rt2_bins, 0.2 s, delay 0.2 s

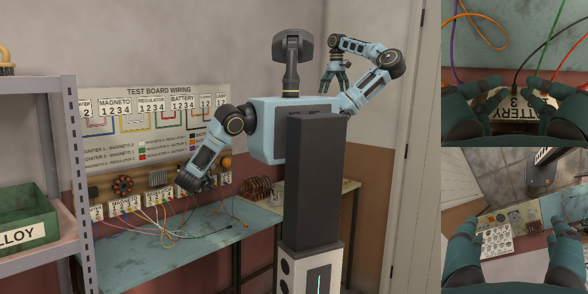R 267 -394 624, 0 0 -100, 0 100 0, 112, tips 19 -66 131, 19 66 131, -19 66 131, -19 -66 131. L 487 227 132, 32 11 -94, -33 94 0, 29, tips 19 23 109, 19 -23 109, -19 -18 131, -19 18 131. Base. Camera -946 686 692, 90 -37 -22, -38 -93 -1

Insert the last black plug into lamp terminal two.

0 128 128 128 128 128 128 0 128 128 128 128 128 128 128 128 128 128 128 128 102 123 127 128 127 89 187 128 128 128 128 128 128 128 128 128 128 128 128 128 128 128
